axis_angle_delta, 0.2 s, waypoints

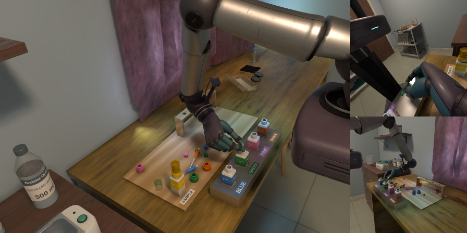R 309 18 106, -77 -27 -58, -33 94 0, 0, tips 16 37 125, 16 59 126, 7 44 65, -10 43 57, -22 41 52. Base. Camera 61 619 635, 53 -65 -54, -81 -58 -9

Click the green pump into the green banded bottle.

position: 0.0 0.0 0.0; rotation: -0.22 -0.29 -0.93 0.2; thumb: 0.0 0.0 0.0; index: 0.0 0.0 -0.1; middle: 0.0 0.0 0.0; ring: 0.0 0.0 0.0; little: 0.0 0.0 0.0
